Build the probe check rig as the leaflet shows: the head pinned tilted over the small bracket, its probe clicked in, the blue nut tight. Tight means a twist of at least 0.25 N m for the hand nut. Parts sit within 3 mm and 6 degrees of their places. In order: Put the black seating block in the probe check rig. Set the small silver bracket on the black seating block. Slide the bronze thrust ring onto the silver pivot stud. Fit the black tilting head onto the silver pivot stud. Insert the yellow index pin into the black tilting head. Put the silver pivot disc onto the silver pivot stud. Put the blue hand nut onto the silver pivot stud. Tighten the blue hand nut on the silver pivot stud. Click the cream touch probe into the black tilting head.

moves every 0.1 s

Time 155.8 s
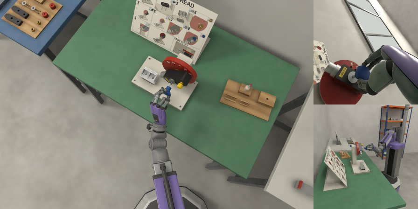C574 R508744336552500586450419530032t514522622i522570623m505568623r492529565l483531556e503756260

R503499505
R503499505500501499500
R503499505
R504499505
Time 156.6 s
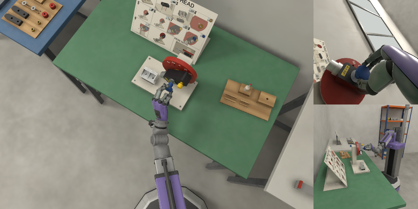C574 R510744341552499585449420531032t514522622i522570623m505568622r492529565l483531556e505756264

R504499504
hold
R502498500
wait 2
R502499500512500520500t503536486i498478494m501483493
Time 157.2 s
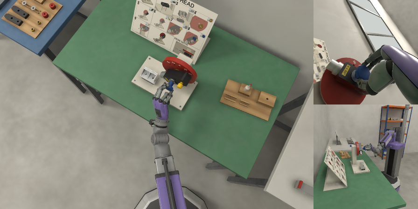C574 R510744341552499585449420531032t514522622i522570623m505568622r492529565l483531556e505756265

R502498500523500539500t502531489i499481495m501485494
R502499501530500551500t501528491i499483496m501488496
R502499501531500552500t502526492i498485496m501489496
R502499500531501552500t504524493i497486497m501490497
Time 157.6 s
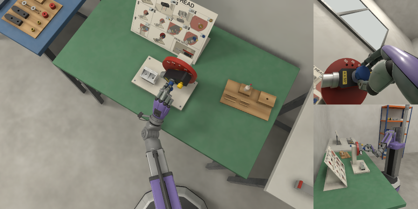C574 R511744341552500586501400499032t511521622i524568623m506568623r492529565l483531556e494763274

R502499500531501553500t505523494i497488497m501491497
R502500501532501553500t506522494m500492497
R502500501531501553500t507522494i498489497
R501500501531501552500t507522495m500493498
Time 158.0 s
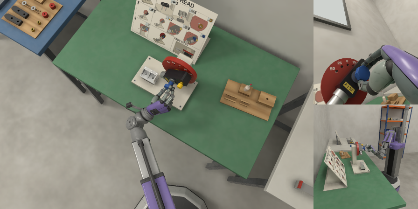C574 R511744341552499585561431462033t511520622i523569623m507569622r492529565l483531556e479759285

R501499501531501553500t507521495i498489498
R501499501531501553500
R501498501531500553500
R501498502531500553500t508520495
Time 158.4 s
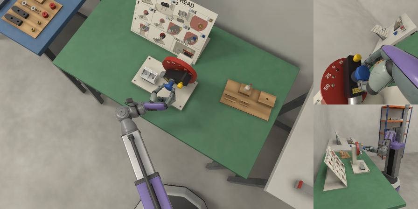C574 R511744341553499585585492447034t511521622i523569623m507569623r492529565l483531556e471744290

R501498502531500553500
R501498501531500553500
R502497501531499553500
R502497501531499553500t508520495m499491497
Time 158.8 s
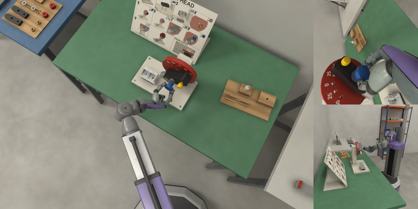C574 R511745341553500585558573464034t513521622i523570623m507570623r492529565l483531556e475726287

R502497501531499553500
R502497501531499553500
R503497501531499553500
R503497500532499553500
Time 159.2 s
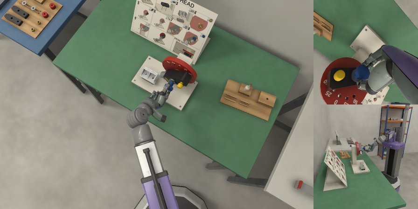C574 R510745342553501585505600496034t515521622i522571623m506569623r492529565l483531556e489717276

R503497500531500553500
R503498500531500553500
R503498500530499549500
R504498500521499533500
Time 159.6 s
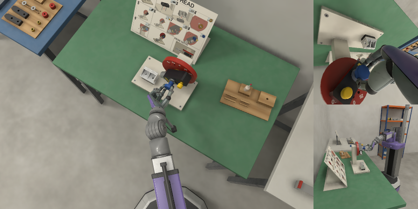C574 R510744342553501585443574535034t516521622i522571623m506569623r492529565l483531556e504722265

Rt504518495
R503499500502500504500i499486497
Rt503517495
hold
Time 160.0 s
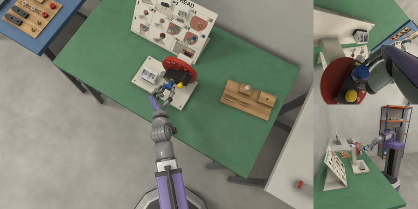C574 R510744342552501585429555543033t517522622i523572623m506570623r492529565l483531556e507724263

Rt502517495
R501499499
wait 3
R501499499
hold
hold
Rt501518496
hold
hold
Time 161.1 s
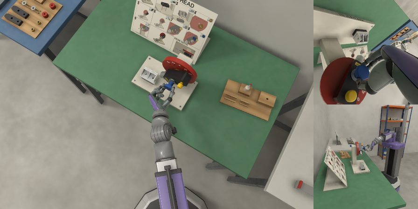C574 R510744342552501585429555543034t516521622i523571623m506569623r492529565l483531556e506724263

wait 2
R503499499t500515496i499489498m500493498
R504499500501500501500t500506499i500496499m500498499r500500499
Rt500499500i500501500m500501500r500500499l500500499
R504499499r499500500l499500500
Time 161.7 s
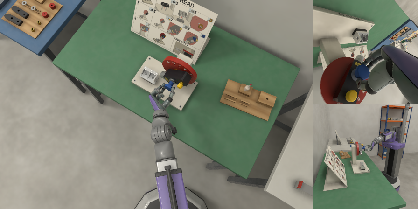C574 R510744342552500585428554544036t516521622i523573623m506571623r492529565l483531556e507725263

Rt500499500r499500500l500500501
Rt501499500i499500500m500500499r500501500l501500501
R500499496t500497500i500501500m500501500r501500500l501500500
R497499491t500494500i500506500m500507500r500500503l500500503
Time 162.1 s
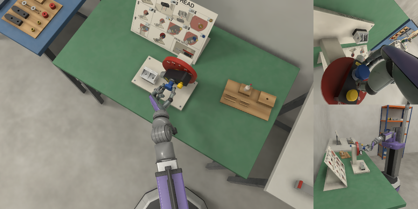C574 R510744341552500585428554544041t516519622i523575623m506574623r492529565l483531556e507725263

R493499486t499495500i501507500m500509500r500499505l500499506
R494499489i501505500r500499506l500500506
R497499494i501501500m500502500r500502507l500501509
Rm500499500
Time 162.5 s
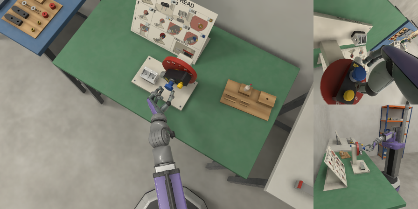C574 R508744338552500585428554544051t516515622i524581623m506581623r492529574l483531565e505725259

Rr499502505l500501505
Rl499501504
Rl500501502
R503500501r500501501l500501502
R505501505
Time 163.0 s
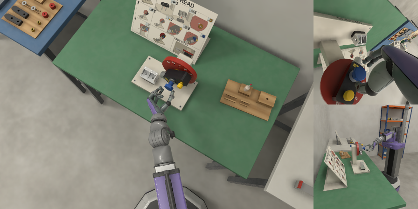C574 R508744338552500585428554544051t516514622i524581623m506580623r491531578l482532569e505725259

R506501508
R506501509
R505500506494500490500l500500501
R504500503484500472500
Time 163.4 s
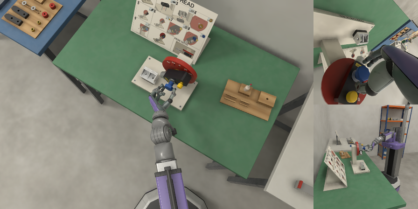C574 R510745341552500585429555544051t516514622i524581623m506580623r491532579l482532570e506725263

R502499500475500457500
R501499499470500450500
R501499499469501448500
R501498499469501448500
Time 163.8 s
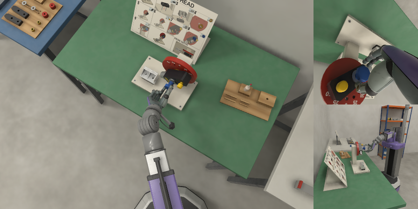C574 R511745341551500586478597513051t515514622i524580623m506580623r491532579l482532570e494718272

R501498499469501448500
R501498499470501449500
R501499499470501449500
R501498499470501449500
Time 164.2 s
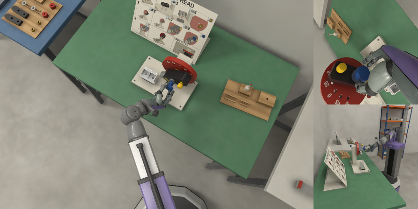C574 R511745341551500586543586474051t515514622i524580623m506580623r491532579l482532570e479722283

R501499499470501448500
R501499499471501448500
R501499499471501448500
R500498499471501448500
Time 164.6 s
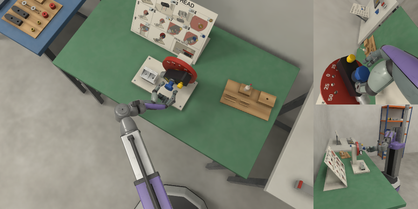C574 R511745341552501586583525450051t515514622i524580623m506580623r491532579l482532570e471738289

R500498499470500448500
R500499499470500448500
R501499499470500448500
R500500499471500448500
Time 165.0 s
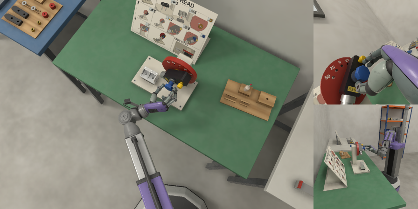C574 R511744341553501585574449455051t515514622i524580623m506580623r491532579l482532570e475755287

R500500499471499448500
R500500499470499448500
R501499499470499448500
R501499499470499448500
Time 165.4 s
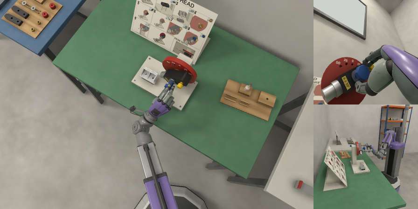C574 R511744341553501585530406482051t515514622i524580623m506580623r491532579l482532570e488763278

R501500499469499448500
R500500499469499447500
R501500498475498458500
R501500498486498476500
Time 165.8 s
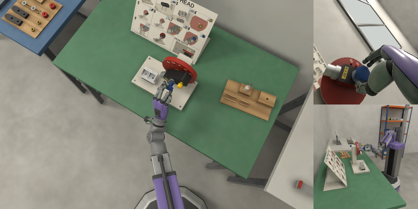C574 R510744341553500585460412525051t515514622i524580623m506580623r491532579l482532570e502758267

hold
hold
hold
R502500499t500501500i500501500m500498500
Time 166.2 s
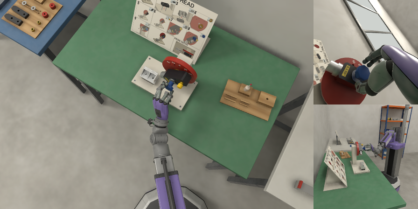C574 R510744341552500585454416528051t515514622i524580623m506580623r491532579l482532570e504757266

Rt500505500i500498500m500495500
hold
Rm500495500
Ri500498500m500495500
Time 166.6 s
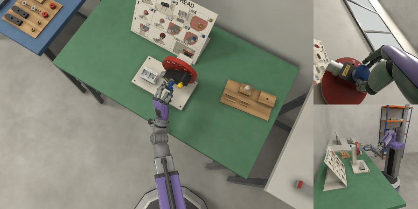C574 R511744341552500585454416528043t516519622i524579623m506575623r491532579l482532570e504757266

Ri500497500m500495500
Rt499501500i500496500m501500500
Rt499504500i500493500m500501500
Rt500505500i500493500
Rt500505500i500492500
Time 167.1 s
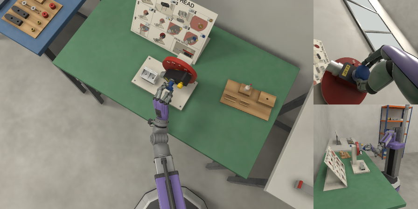C574 R511744341552500585454416528037t515521622i524573623m506574623r491532579l482532570e504757266

Rt500504499i499495499m500497499
Rt501511497i499492498m500494498r500499496l501500498
Rt502518495i498489498m500491498l502499496
Rt502519495i498488498m500491498r500499496
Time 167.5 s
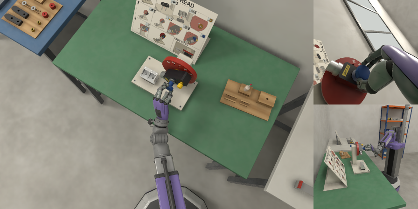C574 R511744341552500585454416528034t515523622i524572623m506572622r491531577l482532569e504757266

R501499499502500503500t502515495i499490498m500493498r500499496l502499496
R501499500511500519500t501512497i499491499m500495499r500499496l501499496
R501498500521500537500r500499496l501499496
R501499499528501549500t502513497r500499496l501499496
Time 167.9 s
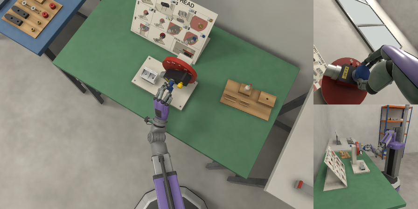C574 R511744341552500586473405517034t514522622i524571623m506572623r492530572l483530563e500760269

R502499499530501552500t503515496i498491498m500494498r500499496l501500497
R502499499531501552500t503518495r500499496
R501499499531501552500t503519495i498489498m499493498r500499496l500501498
R501499499531501552500r500500496
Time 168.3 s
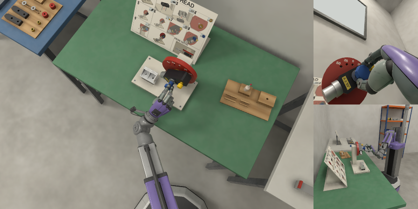C574 R511744341551500586538410477034t515522622i524571623m506571622r492529568l484530559e485763280

R502499499530501552500m500494498r500500496l500501499
R502499499530501552500t502519494r500500496l500501499
R502499499530501553500
R502499500530501552500
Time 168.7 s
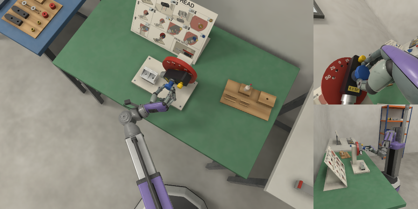C574 R511745341552500586581469451034t515522622i524570623m506570622r492529565l483531557e473751288

R501499500529501552500
R501499499530501552500
R502499499529500552500
R502500499530500551500
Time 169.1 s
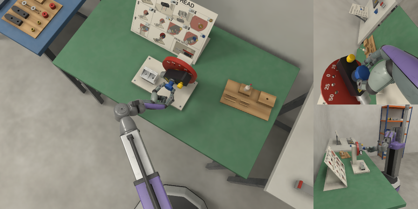C574 R511745341553500585576545453034t514521622i524570623m506570622r492529564l483531556e472733289

R502499499530499552500
R502499500530500552500
R502499500530499552500
R501499500530499552500
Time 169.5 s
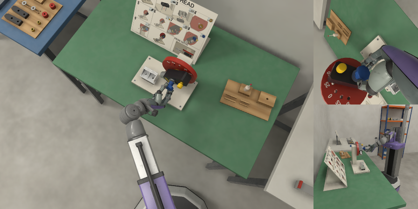C574 R511745341553500585534591478033t513521622i524570623m506570622r492529564l483531556e482720282

R502499499530499551500t505520495i498491498m500495499
R502499500530499551500
R502499499529499548500
R502499499520499532500
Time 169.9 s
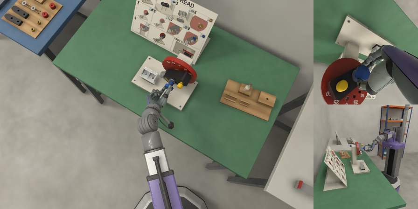C574 R510745342553501585463590523034t514522622i524570623m506570622r492529564l483531556e497718270

R502500499510499515500
hold
hold
hold
